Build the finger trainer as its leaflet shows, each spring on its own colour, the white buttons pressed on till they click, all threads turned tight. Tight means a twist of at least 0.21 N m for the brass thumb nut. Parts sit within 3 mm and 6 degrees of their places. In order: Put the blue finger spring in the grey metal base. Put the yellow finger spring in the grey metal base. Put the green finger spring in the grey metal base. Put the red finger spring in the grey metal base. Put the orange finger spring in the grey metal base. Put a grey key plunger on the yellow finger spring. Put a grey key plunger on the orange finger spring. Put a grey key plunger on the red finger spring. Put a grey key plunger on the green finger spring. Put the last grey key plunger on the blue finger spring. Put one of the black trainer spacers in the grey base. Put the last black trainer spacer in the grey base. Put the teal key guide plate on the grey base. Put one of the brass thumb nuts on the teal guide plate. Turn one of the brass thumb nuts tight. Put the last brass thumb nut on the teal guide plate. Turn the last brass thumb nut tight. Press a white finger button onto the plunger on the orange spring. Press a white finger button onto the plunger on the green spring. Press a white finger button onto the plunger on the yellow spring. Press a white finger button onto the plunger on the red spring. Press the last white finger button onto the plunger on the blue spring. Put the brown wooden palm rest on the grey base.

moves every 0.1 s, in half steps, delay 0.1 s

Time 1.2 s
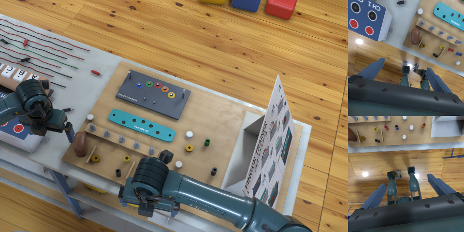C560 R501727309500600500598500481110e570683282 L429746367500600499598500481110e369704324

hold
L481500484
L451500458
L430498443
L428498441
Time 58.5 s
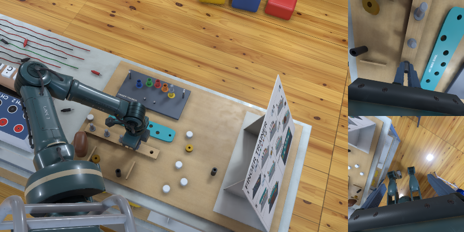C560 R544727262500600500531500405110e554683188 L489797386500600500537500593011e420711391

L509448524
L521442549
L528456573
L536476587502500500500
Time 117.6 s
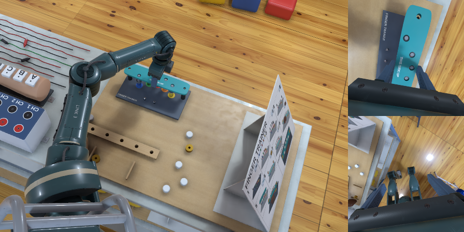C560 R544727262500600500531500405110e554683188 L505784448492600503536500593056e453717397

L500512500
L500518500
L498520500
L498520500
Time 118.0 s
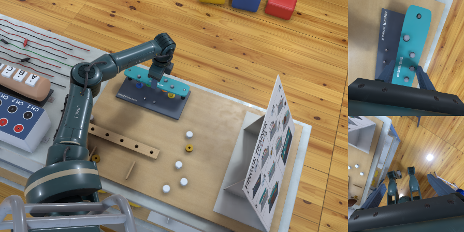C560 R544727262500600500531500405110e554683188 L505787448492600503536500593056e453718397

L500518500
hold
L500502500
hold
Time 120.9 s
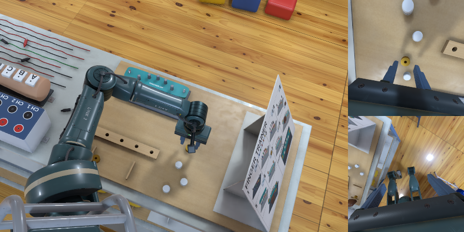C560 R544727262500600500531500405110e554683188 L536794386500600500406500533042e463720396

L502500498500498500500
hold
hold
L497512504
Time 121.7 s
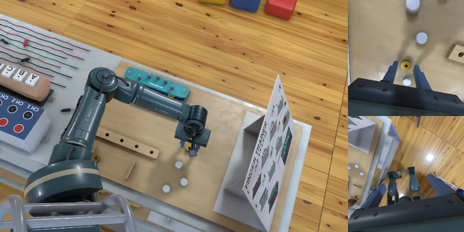C560 R544727262500600500531500405110e554683188 L536799386500600500405500530042e464722396

L500510500
hold
hold
L500500500500500500460
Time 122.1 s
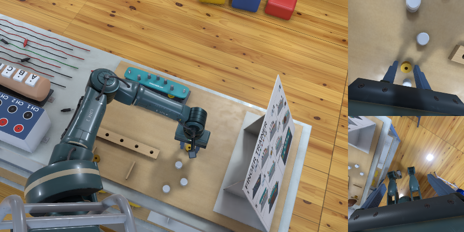C560 R544727262500600500531500405110e554683188 L536801386500600500405500530042e465723396

L500500500500500500460
L500500500500500500463
hold
hold
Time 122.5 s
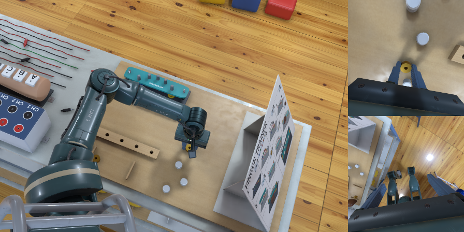C560 R544727262500600500531500405110e554683188 L536801386500600500405500530027e465723396

hold
L499482504500490500500
L499466514500474500500
L498454538500448500500
L496452562500424500500
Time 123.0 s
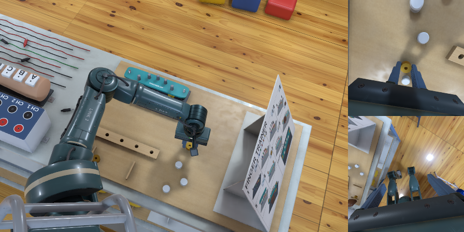C560 R544727262500600500531500405110e554683188 L536797387500600500402500521027e464721396

L494458578500414500500
L496466583500414500500
L494468589500414500500
L492470588500414500500
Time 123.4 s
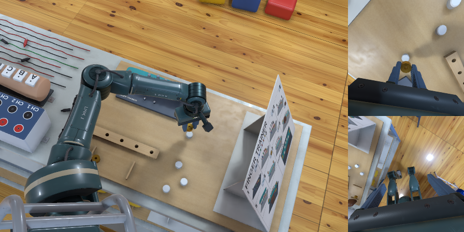C560 R544727262500600500531500405110e554683188 L535788403500600500408500460027e461719397

L494470589502412500500e512486500
L495472587502412500500
L494470589502414500500
L493472584500418500500
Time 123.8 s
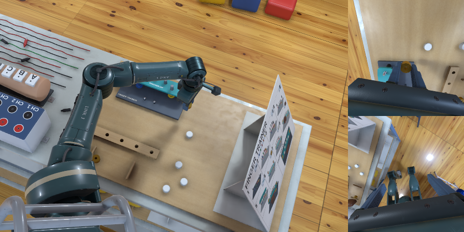C560 R544727262500600500531500405110e554684188 L533781422500600500453500412027e463717396

L495478566502434500500
L497486544502454500500
L500492522502478500500
hold
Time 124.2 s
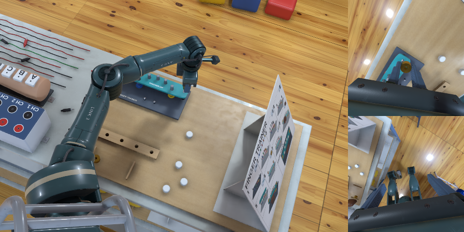C560 R544727262500600500531500405110e554684188 L532777436500600500502500400027e469716395

L502500500500500500500
hold
hold
L494520501
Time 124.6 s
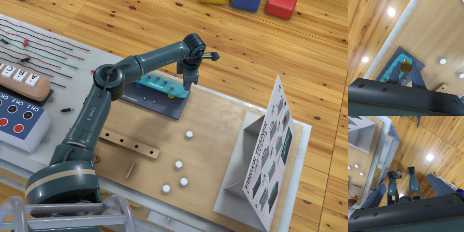C560 R544727262500600500531500405110e554684188 L532776437500600500505500400027e470716395

L491538504
L493536503
L498522500
L498516500
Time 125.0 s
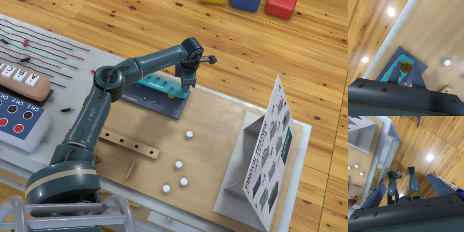C560 R544727262500600500531500405110e554684188 L531782438500600500505500400027e470719395

L500514502
hold
hold
hold
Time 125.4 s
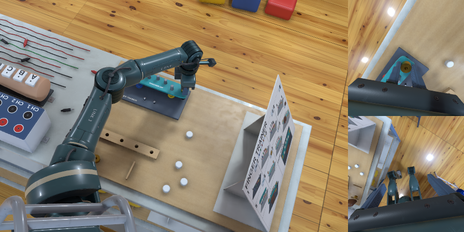C560 R544727262500600500531500405110e554684188 L531785438500600500504500400027e470720395

L500506500
L500512500
hold
hold
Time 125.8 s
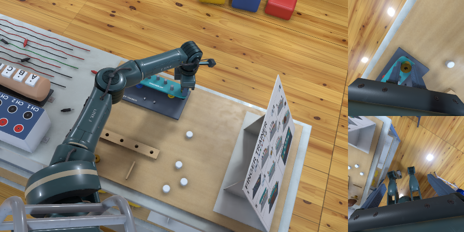C560 R544727262500600500531500405110e554684188 L531786438500600500505500400027e470720395

hold
L500506500500546500500
L500506498500592500500
L500506498500608500500
L500506498500610502500
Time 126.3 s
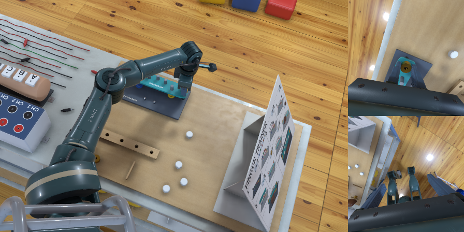C560 R544727262500600500531500405110e554684188 L531786438500600500472500404027e470720395

L500506498500610502500
L500506498500610502500
L500506498500610502500
L500506498500610502500
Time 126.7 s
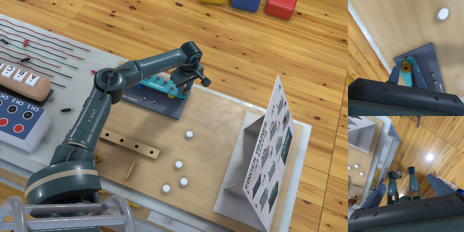C560 R544727262500600500531500405110e554684188 L531786438500600500410500456027e470721395

L498506498500610502500e500496500
L498506498500612502500
L498506500499612504500
L498506500499610504500
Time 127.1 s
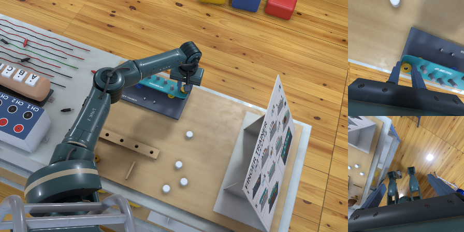C560 R544727262500600500531500405110e554683188 L531786438501600500407501536027e469720395

L500506500500610502500
L498506500502610502500
L498504500502610502500
L498504500501610504500
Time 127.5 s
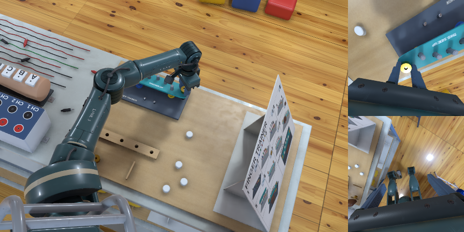C560 R544727262500600500531500405110e554683188 L531786438501600500463501593027e469720395

L500504500501610504500
L500504500500612502500
L500504500500610502500
L500504500500610502500
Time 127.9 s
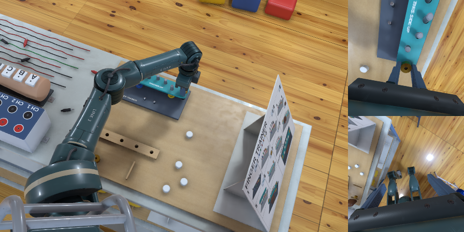C560 R544727262500600500531500405110e554683188 L531786438500600500544500590027e470721395

L500504500500610502500
L500502500500610502500
L500502500500608502500
L500502500500608502500
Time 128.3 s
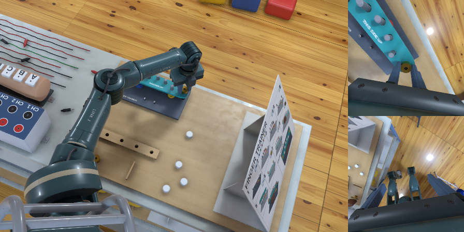C560 R544727262500600500531500405110e554683188 L531786438501600500596499528027e470721395

L500502500500610502500
L500502500501602504500
L500502500502562502500
hold
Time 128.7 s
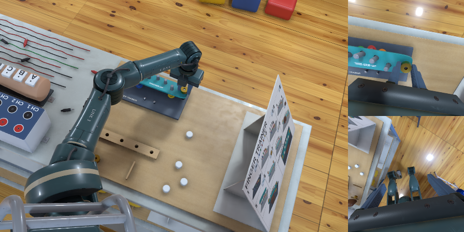C560 R544727262500600500531500405110e554683188 L531786438501600500587499450027e470721395

hold
L500502500500500502500
Le504492499
hold
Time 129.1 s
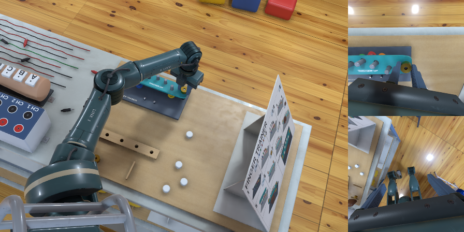C560 R544727262500600500531500405110e554683188 L531786438500600500582499442027e470721395

hold
hold
L500502500500500500510
L500502500500500500508
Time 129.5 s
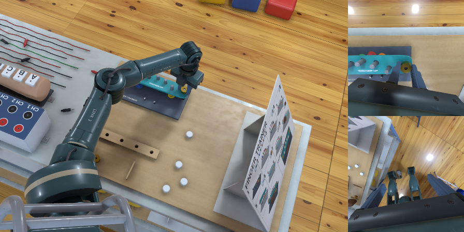C560 R544727262500600500531500405110e554683188 L531786438500600500582500442027e470720395

hold
hold
L500500500502492500500
L500500500500452500500
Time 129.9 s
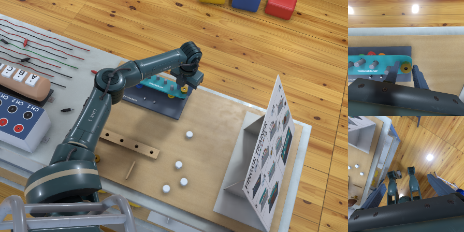C560 R544727262500600500531500405110e554683188 L531786438500600500582499442035e470721395

L500500500500412500500
L500500500500394500500
L500500500500388498500
L500500500500388498500
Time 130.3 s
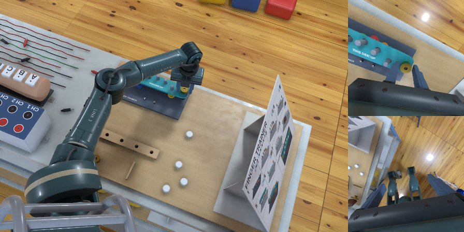C560 R544727262500600500531500405110e554683188 L531786438500600500600500494035e470721395

L500500500500388500500
L500500500500388500500
L500500500502388498500
L498500500502388498500
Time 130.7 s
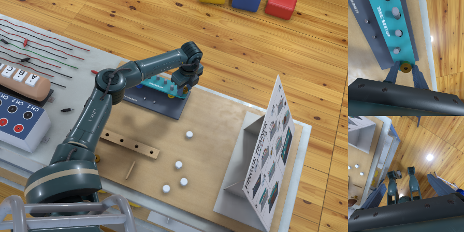C560 R544727262500600500531500405110e554683188 L531786438500600500570501571035e471721395

L498500500500388498500
L500500500500388498500
L500500500500388500500e502494498
L500500500500388500500
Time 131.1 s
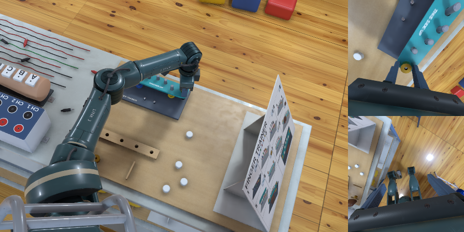C560 R544727262500600500531500405110e554683188 L531786438500600500492500600035e470721395

L502500500500390498500
L500500500500388498500
L500500500500388498500
L500500500500388498500
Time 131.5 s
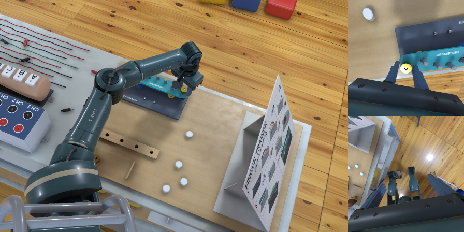C560 R544727262500600500531500405110e554683188 L531786438500600500420500560035e470721395

L500500500500388500500
L500500500500390500500
L500500500500388500500
L500500500500388498500
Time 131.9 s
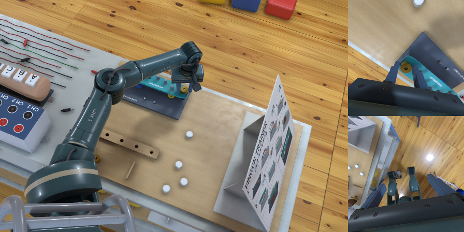C560 R544727262500600500531500405110e554683188 L531786438500600500402500479035e470721395

L500500500500388498500e502492502
L500500500500390500500
L500500500500398500485
L500502500500436500500
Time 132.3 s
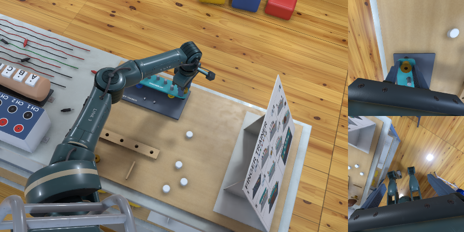C560 R544727262500600500531500405110e554683188 L531786438500600500451500413035e470720395

L500500500500478500500
hold
L500500500500508500500
L500500500500548500500
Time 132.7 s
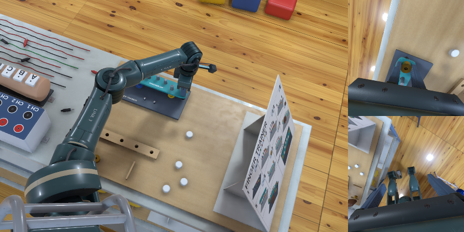C560 R544727262500600500531500405110e554683188 L531786438500600500478500402025e470720395

L500500500500590500500
L500500500500608500500
L500500500500612502500
L500500500500612502500
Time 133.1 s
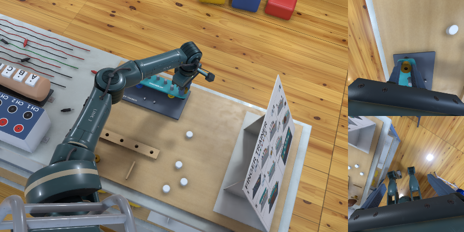C560 R544727262500600500531500405110e554683188 L531787438500600500429500429025e470720395

L500500498500610502500
L500500498500610502500
L500500500500612502500
L500500500500612502500
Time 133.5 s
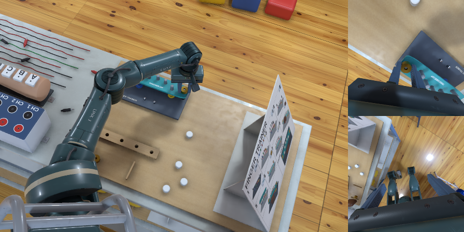C560 R544727262500600500531500405110e554683188 L531787438500600500400500506025e470721395

L500500500500612502500
L500500500500612502500
L500500500502612502500
L500500500502612502500
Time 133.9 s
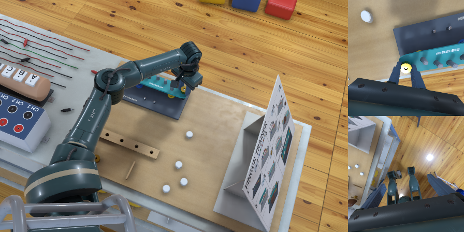C560 R544727262500600500531500405110e554683188 L531787438501600499439501579025e470721395

L500500500500612502500
L500500500500612502500
L500500500500612502500e498492498
L500500500500612502500
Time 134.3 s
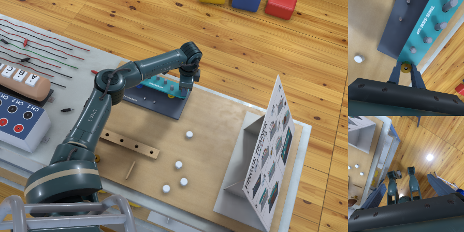C560 R544727262500600500531500405110e554683188 L531787438500600500519500598025e470721395

L500500500500610502500
L500500500500610502500
L500500500500612502500
L500500500500612502500
